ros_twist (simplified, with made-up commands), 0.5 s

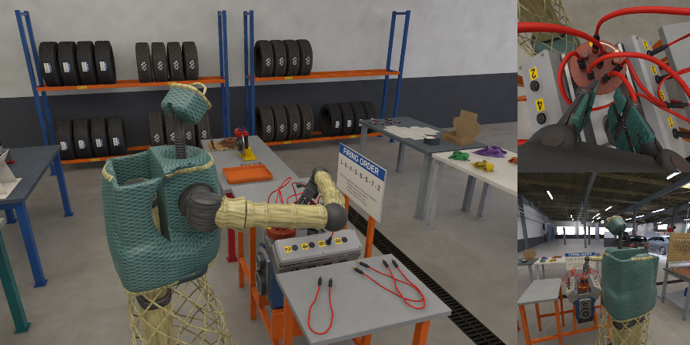R 715 145 181, -33 29 -90, 65 76 1, 28. Base. Camera -282 -1453 1128, 39 84 -37, 90 -43 -1

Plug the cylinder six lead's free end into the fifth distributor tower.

twist: {linear: {x: 0.069, y: -0.057, z: 0.183}, angular: {x: 0.00, y: 0.00, z: 0.00}}
gripper: {position: 0.028}
cmd_vel: {linear: {x: 0.000, y: 0.000}, angular: {z: 0.000}}
